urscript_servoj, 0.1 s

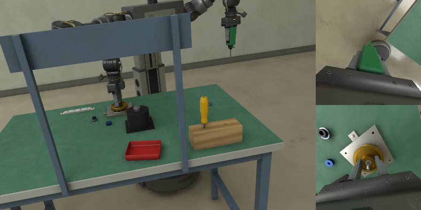R joints 103 68 -123 125 -70 -8 95, 370 -433 51, 0 0 -100, -74 67 0, 38. L joints 135 48 -121 133 -73 24 -9, 396 317 254, 0 0 -100, 0 -100 0, 42. Torso joints 765. Base. Camera 1594 -835 575, -81 42 -41, 49 86 -10
servoj([1.7911, 1.1944, -2.1463, 2.1783, -1.2186, -0.1428, 1.6663]) # right
rq_move(168) # right
servoj([2.3595, 0.8348, -2.1187, 2.3261, -1.2710, 0.4162, -0.1599]) # left
rq_move(158) # left
set_torso([0.765])
set_base([0.000, 0.000, 0.0000])

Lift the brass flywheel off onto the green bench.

servoj([1.8259, 1.2066, -2.1321, 2.2050, -1.2561, -0.1184, 1.6852]) # right
rq_move(191) # right
servoj([2.3636, 0.8374, -2.1176, 2.3300, -1.2722, 0.4185, -0.1583]) # left
rq_move(185) # left
